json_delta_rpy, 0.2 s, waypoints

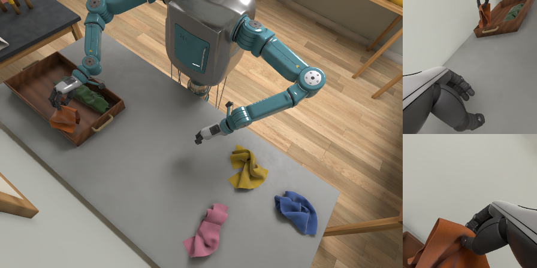R 711 -244 965, 67 -1 -74, 74 -1 67, 0, tips 15 41 123, 22 56 125, 4 55 125. L 411 313 920, -9 -15 -98, -87 50 0, 40, tips 15 -20 124, 21 -74 125, 4 -74 125. Base. Camera 849 486 1792, -44 -20 -87, -59 80 12

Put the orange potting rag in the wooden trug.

{"right": {"position": {"x": 0.2, "y": -0.1, "z": 0.0}, "thumb": {"thumb_x": 1.3, "thumb_y": 12.2, "thumb_z": -4.5}, "index": {"index_x": -1.5, "index_y": -10.3, "index_z": -4.1}, "middle": {"middle_x": 0.5, "middle_y": -3.3, "middle_z": -1.4}}, "left": {"position": {"x": 0.2, "y": -0.2, "z": 0.1}, "grip": 0.42, "thumb": {"thumb_x": 0.1, "thumb_y": 0.1, "thumb_z": 0.0}, "index": {"index_x": 0.0, "index_y": -0.1, "index_z": 0.0}, "middle": {"middle_x": 0.0, "middle_y": -0.1, "middle_z": 0.0}}, "base": {"forward": 0.2, "left": 0.0, "turn_left": 0.0}}
